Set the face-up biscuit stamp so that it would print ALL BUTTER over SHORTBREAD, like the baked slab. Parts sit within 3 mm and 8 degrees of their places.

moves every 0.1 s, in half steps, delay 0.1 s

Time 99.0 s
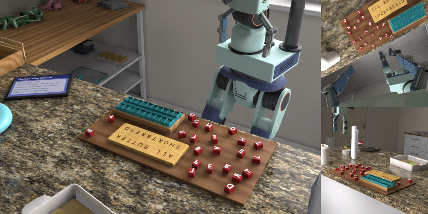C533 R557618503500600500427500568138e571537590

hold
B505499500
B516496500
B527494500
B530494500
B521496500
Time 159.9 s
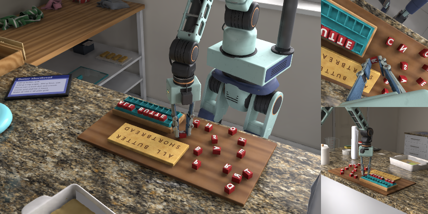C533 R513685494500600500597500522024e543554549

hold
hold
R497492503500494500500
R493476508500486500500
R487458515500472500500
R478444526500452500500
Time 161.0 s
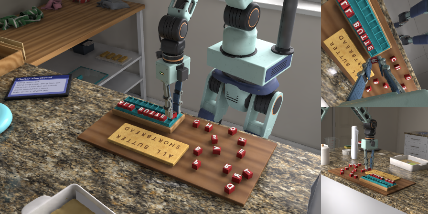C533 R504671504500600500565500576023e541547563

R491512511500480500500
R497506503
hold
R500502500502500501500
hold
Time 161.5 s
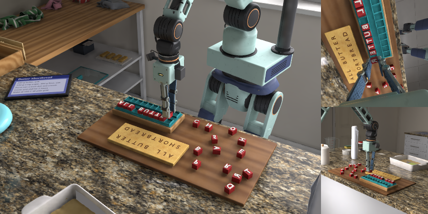C533 R502673506500600500550500586023e539548564

hold
R500510500
R500520500
R498522499
R500520500
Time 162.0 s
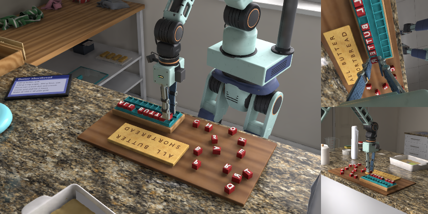C533 R502675506500600500550500586023e539548563

R500516500
R500512500
R500508500
hold
hold
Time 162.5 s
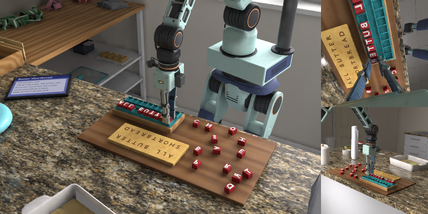C533 R502679506500600500550500586023e537550561

R500502500500500500511
hold
hold
hold
R503494500
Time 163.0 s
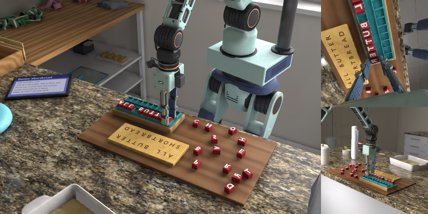C533 R502679506500600500550500586034e537550561

R504486498500498500500
R518480492500492500500
R538480481500482500500
R565484469500472500500
R589492456500462500500
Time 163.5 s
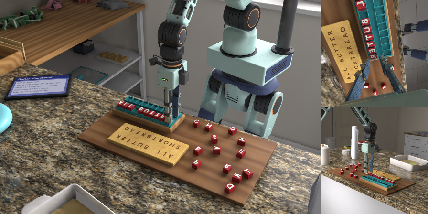C533 R506676504500600500544500590035e540548562

R602502451500456500500e520500483
R607510448500454500500e516506476
R596516454501460498500
R574520464500468497500
R548522476498478499500
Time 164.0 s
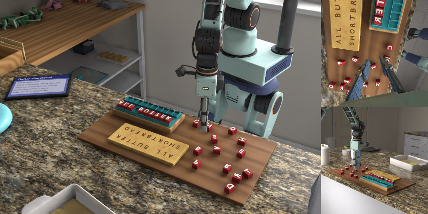C533 R532676492499600501508499600035e545549556

R523518489498490499500
R510510495
R501504498
R500502500500500500500
R499500502
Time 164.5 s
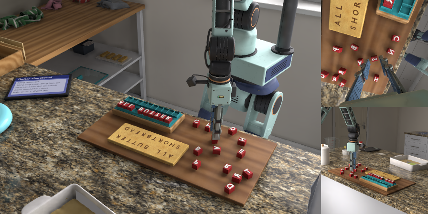C533 R539680488500600500497500600035e546551552

hold
hold
R500512500
R498522499
R498524499
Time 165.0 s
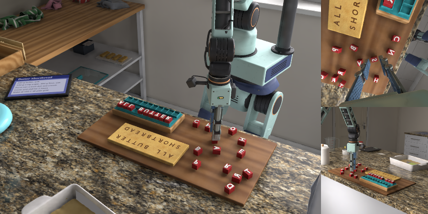C533 R539682488500600500497500600034e546551552

R500516500
R500508500
hold
hold
hold
R500500500500500500483
